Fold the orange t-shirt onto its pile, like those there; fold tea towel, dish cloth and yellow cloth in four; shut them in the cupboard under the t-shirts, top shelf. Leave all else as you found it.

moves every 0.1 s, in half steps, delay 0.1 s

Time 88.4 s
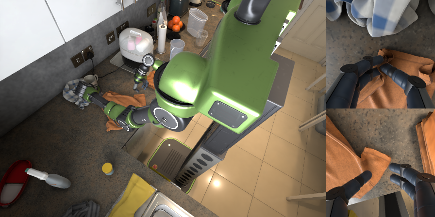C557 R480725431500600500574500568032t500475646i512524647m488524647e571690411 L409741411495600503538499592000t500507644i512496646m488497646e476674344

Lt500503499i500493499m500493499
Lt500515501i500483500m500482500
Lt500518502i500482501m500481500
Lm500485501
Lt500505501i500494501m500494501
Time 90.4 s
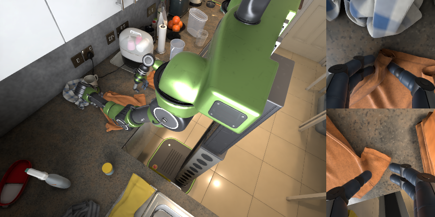C557 R480725431500600500574500568032t500475646i512524647m488524647e571690411 L409743410497600502539499592022t500520645i512482646m488481646e475673345

L502498500
L502486498
L502470496
L505456489
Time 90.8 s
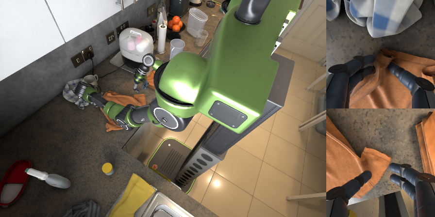C557 R480725431500600500574500568032t500475646i512524647m488524647e571690411 L409742410497600502539500592022t500520645i512482646m488481646e475673345

L510446479
L516446468
L521452458t500503500i500496500m500497500
L524460446500500500500
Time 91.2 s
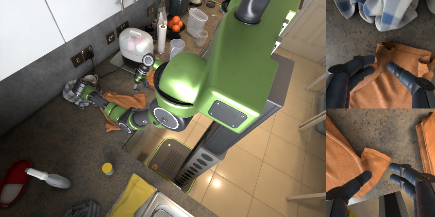C557 R480725431500600500574500568032t500475646i512524647m488524647e571690411 L411733406497600502539500592022t500520645i512482646m488481646e478676342

L529468439
L532474433
L534478431500500500500
L536482430
